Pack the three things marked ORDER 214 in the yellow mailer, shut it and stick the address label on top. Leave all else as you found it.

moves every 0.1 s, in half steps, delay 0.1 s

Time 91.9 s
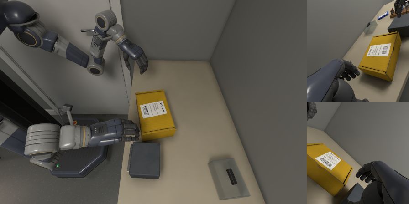C554 R481620300541590514585456529060t515509624i521584626m504584625r487585621l472587609e399651289 L483614383511599494413513548060t515491624i521416625m504415625r487415622l472413609e422633412

hold
hold
hold
hold
hold
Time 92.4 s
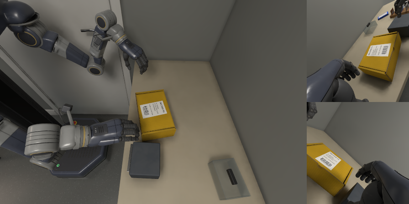C554 R481620300541590514585456529060t515509624i521584626m504584625r487585621l472587609e399651289 L483614383511599494413513548060t515491624i521416625m504415625r487415622l472413609e422633412

done
